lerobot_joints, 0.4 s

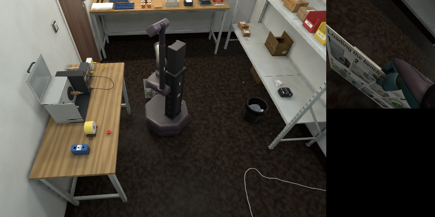R joints 44 91 -3 88 -6 -20 10, 354 -292 286, -18 20 -96, 66 -70 -27, 0, tips 17 42 124, 22 54 126, 5 53 124, -12 51 121, -27 51 108. Torso joints 453. Base. Camera -916 1205 2115, 40 -49 -77, -78 -63 0
{"j1.pos": 43.7, "j2.pos": 90.5, "j3.pos": -3.4, "j4.pos": 88.1, "j5.pos": -6.0, "j6.pos": -20.2, "j7.pos": 9.8, "grip.pos": 0, "thumb_x.pos": 16.6, "thumb_y.pos": 42.3, "thumb_z.pos": 124.2, "index_x.pos": 22.0, "index_y.pos": 54.4, "index_z.pos": 125.6, "middle_x.pos": 4.7, "middle_y.pos": 53.3, "middle_z.pos": 124.4, "ring_x.pos": -12.2, "ring_y.pos": 51.4, "ring_z.pos": 120.5, "little_x.pos": -26.6, "little_y.pos": 50.5, "little_z.pos": 108.5, "t1.pos": 453.4, "forward.pos": 0.0, "left.pos": 0.0, "turn_left.pos": 0.0}

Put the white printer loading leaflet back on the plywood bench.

{"j1.pos": 43.3, "j2.pos": 86.9, "j3.pos": -3.6, "j4.pos": 92.5, "j5.pos": -5.8, "j6.pos": -21.4, "j7.pos": 9.7, "grip.pos": 0, "thumb_x.pos": 19.9, "thumb_y.pos": 77.3, "thumb_z.pos": 104.2, "index_x.pos": 18.8, "index_y.pos": 32.2, "index_z.pos": 114.5, "middle_x.pos": 4.2, "middle_y.pos": 45.3, "middle_z.pos": 120.0, "ring_x.pos": -11.8, "ring_y.pos": 47.5, "ring_z.pos": 118.4, "little_x.pos": -26.7, "little_y.pos": 50.2, "little_z.pos": 108.4, "t1.pos": 453.4, "forward.pos": -0.1, "left.pos": 0.0, "turn_left.pos": 0.0}
